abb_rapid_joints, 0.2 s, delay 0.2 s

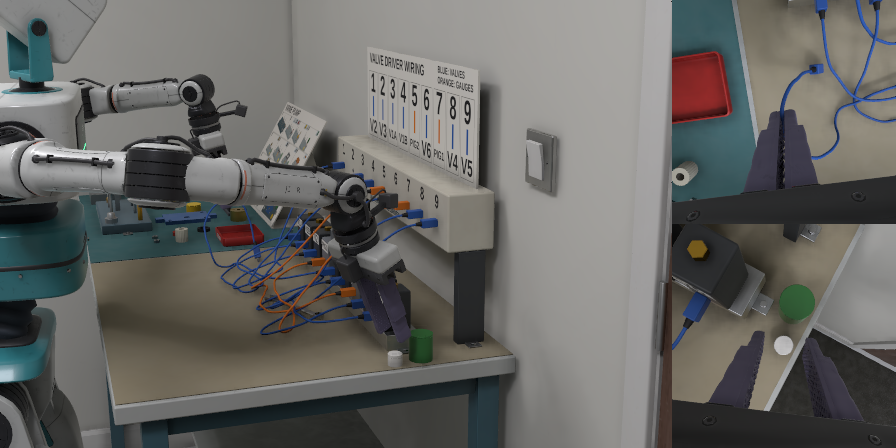R joints 96 48 -108 76 96 -55 2, 631 -299 64, 34 16 -93, 43 -90 0, 42. L joints 81 83 -74 115 85 -88 37, 421 410 129, 20 2 -98, 9 -100 0, 3. Torso joints 376. Base. Camera 264 -1794 626, 18 95 -24, 98 -19 -2
T_ROB_R: MoveAbsJ [95.7,47.5,-108.3,76.2,96.4,-55.2,2.3], vmax, fine, tool0;
T_ROB_R: g_MoveTo 41.9;
T_ROB_L: MoveAbsJ [80.7,83.0,-73.9,115.1,85.0,-87.6,37.1], vmax, fine, tool0;
T_ROB_L: g_MoveTo 2.8;
Set_torso [376.2];
Set_base [0.0,0.0,0.0];

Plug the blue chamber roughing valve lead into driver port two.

T_ROB_R: MoveAbsJ [95.7,47.5,-108.3,76.1,96.4,-55.2,2.3], vmax, fine, tool0;
T_ROB_L: MoveAbsJ [74.5,88.7,-77.5,121.8,82.9,-81.1,38.9], vmax, fine, tool0;
T_ROB_L: g_MoveTo 0.0;
